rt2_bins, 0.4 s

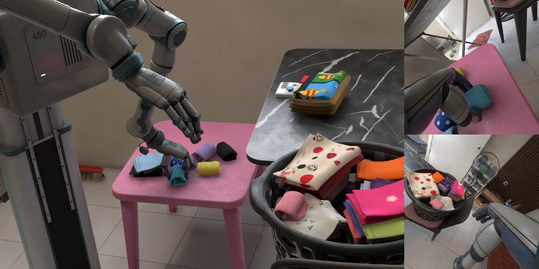R 499 0 980, 0 0 -100, 89 46 0, 93, tips 15 -10 122, 21 103 119, 4 105 123, -13 105 119, -28 101 98. L -42 430 441, -1 -1 -100, -65 -76 1, 39, tips 15 -17 122, 21 -71 123, 4 -72 123, -12 -73 120, -27 -76 108. Camera 1349 -661 1549, -66 58 -48, 69 72 -9

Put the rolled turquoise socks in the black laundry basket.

0 128 128 128 128 128 128 0 128 128 128 128 128 128 128 128 128 128 128 128 128 128 128 131 132 128 128 128 128 255 130 106 120 127 143 125 128 138 126 128 136 128 128 136 128
